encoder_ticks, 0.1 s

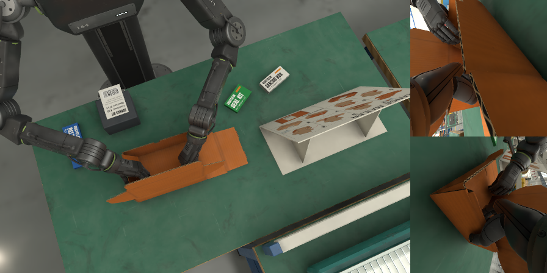R joints 43 38 -65 96 50 -45 -44, 540 -99 844, 50 -14 -85, 9 99 -11, 32, tips 11 17 104, 17 61 105, 3 62 105, -10 61 102, -23 62 92. L joints 32 32 -53 90 41 -40 -42, 561 97 815, 52 14 -84, -25 97 0, 0, tips 13 -31 104, 17 -40 103, 4 -41 103, -10 -42 100, -23 -47 91. Torso joints 763. Base. Camera 801 36 1927, -28 12 -95, 38 93 0
2542,2484,1304,3143,2621,1535,1549,32,11,17,104,17,61,105,3,62,105,-10,61,102,-23,62,92,2413,2410,1445,3070,2510,1592,1568,0,13,-31,104,17,-40,103,4,-41,103,-10,-42,100,-23,-47,91,763,0,0,2048

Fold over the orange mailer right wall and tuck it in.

2542,2477,1291,3132,2586,1526,1548,13,14,34,100,17,57,104,3,59,104,-10,59,102,-23,61,92,2414,2401,1435,3038,2523,1606,1550,0,17,-59,89,17,-29,97,4,-37,101,-10,-42,100,-23,-47,91,761,0,0,2048
